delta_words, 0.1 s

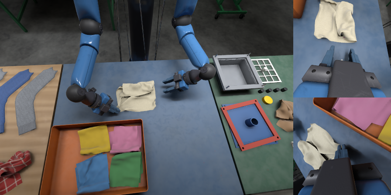R -120 679 206, 61 79 -7, -59 39 -71, 2. L 144 650 341, -71 71 1, 1 0 100, 49. Base. Camera 704, 5 92 39, 100 -6 0

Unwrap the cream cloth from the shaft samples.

R right 0 close 2 L right 0 tipaway 0
